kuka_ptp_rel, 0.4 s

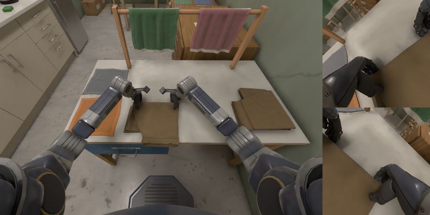R joints 21 44 -60 74 27 -73 31, 562 -76 820, -20 3 -98, 97 13 -19, 44, tips 15 17 124, 21 76 125, 4 76 125, -12 77 122, -28 79 109. L joints 31 45 -63 75 31 -73 26, 564 137 820, -21 -4 -98, -97 10 21, 44, tips 15 -17 124, 21 -76 125, 4 -76 125, -13 -77 122, -27 -79 109. Torso joints 592. Base. Head 0 55. Camera 105 0 1442, 57 0 -82, 0 -100 0

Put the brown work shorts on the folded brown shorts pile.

R: PTP_REL {A1 -0.03, A2 0.03, A3 0.01, A4 -0.05, A5 0.02, A6 0.01, A7 -0.01}
R: GRIP(35.1)
R: SET_thumb({thumb_x 0.2, thumb_y 5.2, thumb_z 0.0})
R: SET_index({index_x 0.7, index_y -6.3, index_z -0.1})
R: SET_middle({middle_x 0.2, middle_y -4.7, middle_z 0.3})
R: SET_ring({ring_x 0.0, ring_y -5.0, ring_z 0.0})
R: SET_little({little_x -0.1, little_y -5.3, little_z 0.0})
L: PTP_REL {A1 -0.03, A2 -0.07, A3 -0.01, A4 -0.16, A5 -0.04, A6 0.16, A7 -0.06}
L: GRIP(35.5)
L: SET_thumb({thumb_x 0.2, thumb_y -5.7, thumb_z -0.1})
L: SET_index({index_x -0.5, index_y 4.8, index_z -0.1})
L: SET_middle({middle_x 0.0, middle_y 5.6, middle_z 0.8})
L: SET_ring({ring_x 0.0, ring_y 5.1, ring_z 0.0})
L: SET_little({little_x 0.0, little_y 5.2, little_z 0.0})
